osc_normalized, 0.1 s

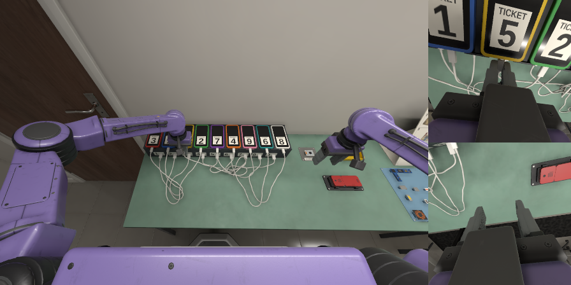R 413 -416 1011, 0 0 -100, -1 -100 0, 57. L 531 144 891, 1 -1 -100, 0 -100 1, 11. Base. Head 0 55. Camera 126 -1 1544, 57 0 -82, 0 -100 0

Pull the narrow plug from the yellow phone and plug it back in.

[0.000, 0.000, 0.000, 0.000, 0.000, 0.000, -0.21, -0.025, 0.012, 0.000, 0.000, 0.000, 0.000, 1.00, 0.000, 0.000, 0.000, 0.000, 0.000]
